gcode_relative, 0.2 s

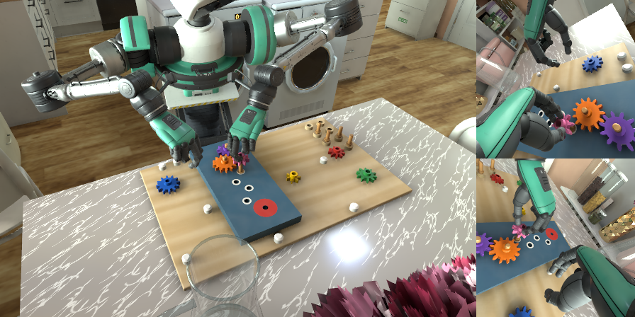R 521 -127 904, 0 0 -100, 71 71 0, 27, tips 15 26 124, 24 68 125, 6 68 125, -10 40 66, -21 39 60. L 503 24 876, -1 1 -100, -64 77 1, 13, tips 15 -31 124, 24 -58 125, 6 -60 125, -10 -43 56, -22 -42 51. Base. Camera 1172 -166 1447, -74 20 -65, 27 96 0

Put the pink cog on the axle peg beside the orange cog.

T1 G91 G1 X0.0 Y0.0 Z0.0 A0.0 B0.0 C0.0 S27.6
T2 G91 G1 X1.1 Y-0.6 Z-5.0 A0.2 B-0.1 C0.0 S0.0
